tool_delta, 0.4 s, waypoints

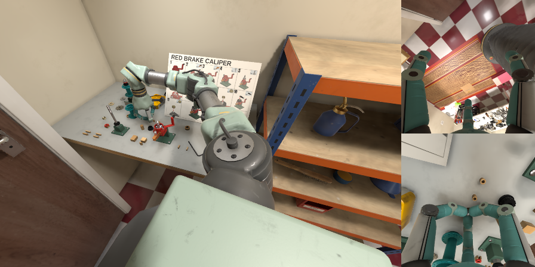R -265 496 577, 0 100 0, -43 0 -90, 4, tips 0 -10 132, 9 5 132, -9 4 132. L -413 260 -301, 0 100 0, 37 0 93, 142, tips 0 82 147, 71 -41 147, -71 -41 147. Base. Head -68 46. Camera 502, 0 72 70, 100 0 0

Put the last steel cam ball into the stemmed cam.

R500500480500500502496t500502499i498499499m503498498 L500500500500500500500 B501500500 E500500
